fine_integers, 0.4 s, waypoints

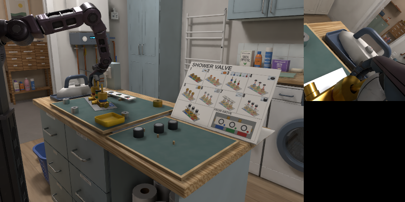R 321 -466 88, 0 1 -100, 81 58 0, 46, tips 12 9 104, 21 67 105, 6 68 106, -9 36 47, -18 35 43. Base. Camera -1058 -428 372, 93 -26 -27, -27 -96 0
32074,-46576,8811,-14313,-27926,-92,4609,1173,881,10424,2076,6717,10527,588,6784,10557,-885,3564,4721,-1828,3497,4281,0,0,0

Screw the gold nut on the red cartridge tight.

32008,-46546,8874,-18928,-25056,-34,5002,1188,617,10420,2076,7055,10536,543,7074,10580,-902,3583,4696,-1776,3420,4328,-13,-10,-3
